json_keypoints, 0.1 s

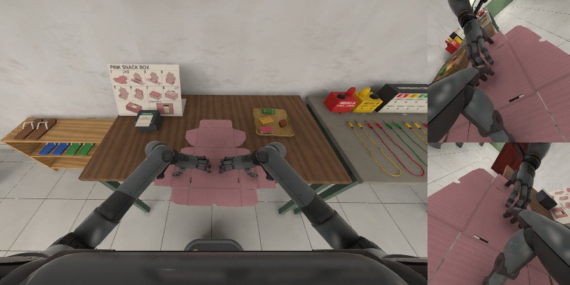R 445 -115 782, 2 4 -100, 17 98 5, 96, tips 17 -37 106, 32 130 106, 6 131 107, -21 131 104. L 449 103 782, 2 -5 -100, -16 99 -5, 96, tips 16 37 106, 32 -130 106, 6 -131 107, -21 -131 104. Base. Head 0 52. Camera 124 0 1426, 62 0 -78, 0 -100 0
{"right": {"points": [443.0, -120.1, 901.7, 435.1, -171.7, 779.1, 455.3, -57.6, 784.6], "thumb": [16.8, -37.2, 105.9], "index": [31.8, 129.6, 106.1], "middle": [5.6, 131.0, 107.2], "ring": [-20.5, 130.8, 103.8]}, "left": {"points": [447.2, 108.8, 902.2, 439.9, 159.8, 779.2, 458.3, 45.4, 785.5], "thumb": [16.4, 37.1, 106.0], "index": [31.8, -129.9, 106.5], "middle": [5.6, -131.4, 107.5], "ring": [-20.5, -130.8, 104.2]}, "base": [0.0, 0.0, 0.000], "head": [0.000, 0.899]}

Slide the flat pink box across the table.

{"right": {"points": [442.5, -122.0, 897.5, 433.5, -171.4, 774.1, 454.4, -57.5, 781.5], "thumb": [19.5, -37.0, 105.9], "index": [31.6, 129.4, 106.2], "middle": [5.6, 131.1, 107.9], "ring": [-20.4, 130.9, 104.3]}, "left": {"points": [448.8, 111.0, 903.9, 439.7, 159.6, 780.1, 460.0, 45.6, 788.3], "thumb": [19.9, 37.1, 106.9], "index": [32.0, -129.9, 106.4], "middle": [5.6, -130.9, 108.1], "ring": [-20.8, -130.3, 104.5]}, "base": [-0.1, 0.0, 0.000]}
